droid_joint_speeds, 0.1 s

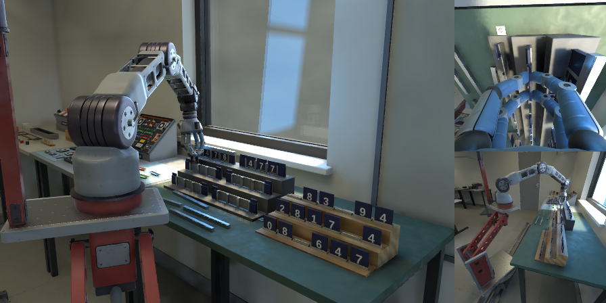R joints 27 64 54 -7 68 40, 850 -357 143, -14 -6 -99, 44 -90 0, 0, tips 18 -7 146, 18 8 146, -18 8 146, -18 -7 146. Torso joints 522. Base. Camera -746 -1 516, 93 -29 -22, -30 -95 0

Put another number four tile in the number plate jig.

[0.09, -0.13, 0.30, 0.26, -0.37, -0.18, 1.00, 0.000, 0.000, 0.000, 0.000, 0.000, 0.000, 0.000, 0.000, 0.000, 0.000, 0.000, 0.000, 0.000, 0.000, 0.000, 0.00]
